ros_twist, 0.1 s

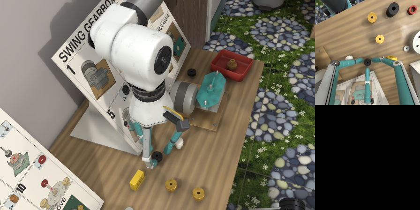R 511 40 25, 0 0 -100, 87 50 0, 31, tips 0 -22 199, 19 11 199, -19 11 199. Camera 371 425 648, 21 -63 -75, -97 -24 -6

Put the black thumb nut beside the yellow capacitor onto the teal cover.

twist: {linear: {x: 0.000, y: 0.000, z: 0.000}, angular: {x: 0.00, y: 0.00, z: 0.00}}
gripper: {position: 0.031}
thumb: {thumb_x: 0.000, thumb_y: 0.000, thumb_z: 0.000}
index: {index_x: 0.000, index_y: 0.000, index_z: 0.000}
middle: {middle_x: 0.000, middle_y: 0.000, middle_z: 0.000}
